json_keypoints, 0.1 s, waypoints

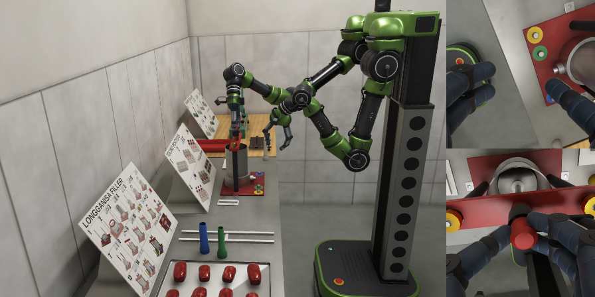R 644 127 1084, -1 -4 -100, -1 -100 4, 11, tips 0 -14 145, 12 14 146, -12 14 146. L 469 222 1036, 17 3 -98, 90 -40 15, 46, tips 0 32 145, 12 -31 147, -12 -31 147. Base. Camera 499 1653 1567, 12 -93 -36, -99 -11 -5
{"right": {"points": [645.2, 132.1, 1203.5, 643.9, 142.3, 1082.9, 643.8, 111.3, 1084.3], "thumb": [0.0, -14.3, 144.7], "index": [11.5, 13.8, 146.3], "middle": [-11.5, 13.9, 145.9]}, "left": {"points": [448.2, 218.8, 1153.9, 498.6, 208.9, 1040.6, 439.3, 235.5, 1030.9], "thumb": [0.0, 31.8, 145.2], "index": [11.5, -30.9, 146.7], "middle": [-11.5, -31.1, 146.6]}, "base": [0.0, 0.0, 0.000]}

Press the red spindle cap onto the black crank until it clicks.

{"right": {"points": [645.0, 132.8, 1195.8, 643.6, 136.7, 1075.4, 643.5, 116.3, 1076.5], "thumb": [0.0, 6.9, 135.3], "index": [11.5, -3.3, 139.6], "middle": [-11.5, -5.4, 137.7]}, "left": {"points": [449.3, 218.6, 1153.7, 499.0, 208.1, 1040.1, 440.3, 235.3, 1030.7], "thumb": [0.0, 32.5, 145.1], "index": [11.5, -31.2, 146.7], "middle": [-11.5, -31.8, 146.6]}, "base": [-0.4, 0.0, -0.001]}
